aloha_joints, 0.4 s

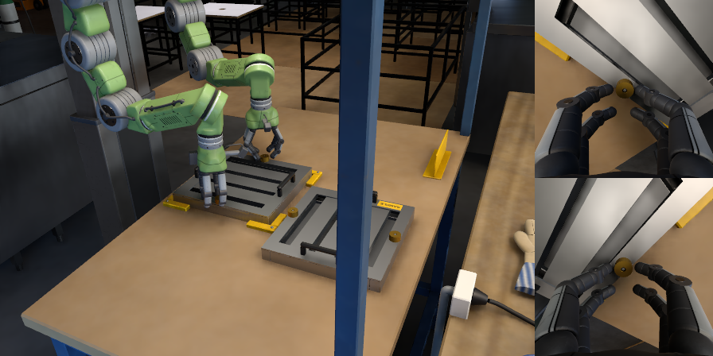R joints 4 -13 25 96 119 145 164, 398 -231 50, -6 -4 -100, 68 -73 -1, 31, tips 18 -24 147, 18 23 146, -18 21 146, -18 -21 146. L joints -27 -14 39 80 125 139 -168, 399 44 51, -4 6 -100, -79 -62 0, 30, tips 19 23 146, 18 -23 147, -18 -18 145, -18 18 145. Torso joints 824. Base. Camera 1050 -1099 709, -43 76 -49, 88 46 -5
[-0.471, -0.244, 0.679, 1.394, 2.185, 2.419, -2.940, 0.24, 0.019, 0.023, 0.146, 0.018, -0.023, 0.147, -0.018, -0.018, 0.145, -0.018, 0.018, 0.145, 0.066, -0.234, 0.443, 1.684, 2.076, 2.539, 2.868, 0.25, 0.018, -0.024, 0.147, 0.018, 0.023, 0.146, -0.018, 0.021, 0.146, -0.018, -0.021, 0.146, 0.824, 0.000, 0.000, 0.000]

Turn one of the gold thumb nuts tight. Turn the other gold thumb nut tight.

[-0.474, -0.182, 0.567, 1.484, 2.177, 2.508, -2.154, 0.24, 0.019, 0.023, 0.147, 0.018, -0.024, 0.146, -0.018, -0.023, 0.146, -0.018, 0.023, 0.146, 0.063, -0.284, 0.535, 1.640, 2.141, 2.422, 2.130, 0.25, 0.018, -0.023, 0.147, 0.018, 0.023, 0.146, -0.018, 0.023, 0.146, -0.018, -0.023, 0.147, 0.824, 0.000, 0.000, 0.000]
